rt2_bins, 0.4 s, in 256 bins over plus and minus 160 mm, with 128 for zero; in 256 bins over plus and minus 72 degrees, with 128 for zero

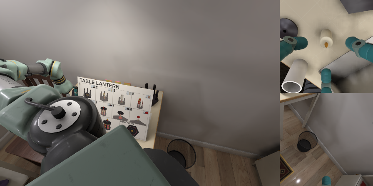R 380 -260 418, 34 78 -52, 92 -39 2, 142, tips 0 -82 147, 71 41 147, -71 41 147. L 45 736 101, 0 0 -100, 89 46 0, 65, tips 0 41 147, 35 -20 147, -35 -20 147. Base. Head 52 47. Camera 71 64 713, 42 54 -73, 79 -61 0

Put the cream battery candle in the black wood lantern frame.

0 128 128 128 128 128 128 0 128 128 128 128 128 128 128 128 128 128 125 103 128 128 128 171 128 123 128 123 131 128 133 131 128 128 128 128 128 128
